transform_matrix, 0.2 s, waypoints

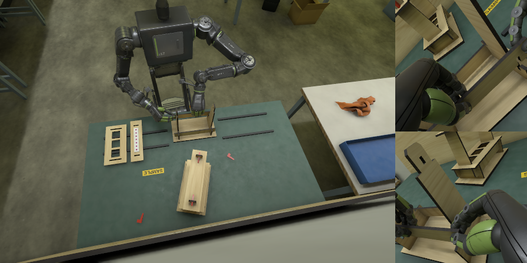R 407 -69 113, 10 87 -48, 99 -12 0, 0, tips 16 39 125, 24 54 125, 9 54 126, -9 40 61, -20 39 55. L 425 62 112, 4 -3 -100, -93 36 -5, 0, tips 15 -38 124, 21 -55 125, 4 -51 125, -13 -49 121, -27 -50 109. Base. Camera 987 -120 1050, -42 16 -89, 28 96 4
right matrix: 0.055 0.993 0.101 0.407 0.473 -0.115 0.874 -0.069 0.879 0.000 -0.476 0.113; gripper: 0.000; thumb: 0.016 0.039 0.125; index: 0.024 0.054 0.125; middle: 0.009 0.054 0.126; ring: -0.009 0.040 0.061; little: -0.020 0.039 0.055
left matrix: -0.360 -0.932 0.044 0.425 -0.933 0.359 -0.028 0.062 0.011 -0.051 -0.999 0.112; gripper: 0.000; thumb: 0.015 -0.038 0.124; index: 0.021 -0.055 0.125; middle: 0.004 -0.051 0.125; ring: -0.013 -0.049 0.121; little: -0.027 -0.050 0.109
base: 0.000 0.000 0.000

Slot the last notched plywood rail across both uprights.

right matrix: 0.043 0.994 0.097 0.408 0.474 -0.105 0.874 -0.069 0.879 0.008 -0.476 0.111; thumb: 0.018 0.066 0.113; index: 0.021 0.043 0.121; middle: 0.005 0.040 0.118; ring: -0.009 0.040 0.059; little: -0.020 0.039 0.053
left matrix: -0.352 -0.935 0.052 0.424 -0.936 0.351 -0.028 0.062 0.008 -0.058 -0.998 0.110; thumb: 0.014 -0.062 0.114; index: 0.020 -0.042 0.120; middle: 0.005 -0.041 0.119; ring: -0.012 -0.047 0.120; little: -0.028 -0.050 0.109
